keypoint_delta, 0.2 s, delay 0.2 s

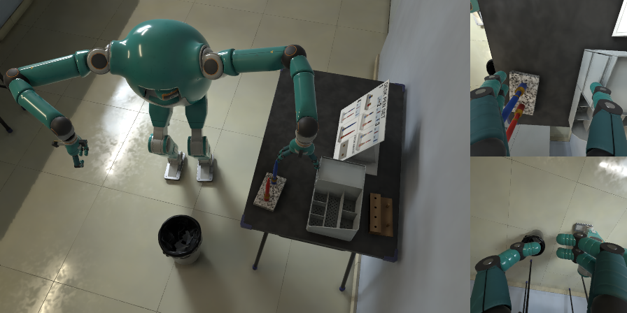R -671 1412 862, 0 100 0, -5 0 100, 21, tips 0 -20 129, 12 19 130, -12 18 130. L 208 1329 785, -3 100 1, 96 4 -26, 126, tips 0 76 145, 12 -74 146, -12 -74 147. Base. Camera 2178, -2 85 52, 100 2 0

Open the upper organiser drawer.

R501500500t500500500i500500500m500500500 L494504502492502502503499499t500497501i500500500m500500500 B500500500
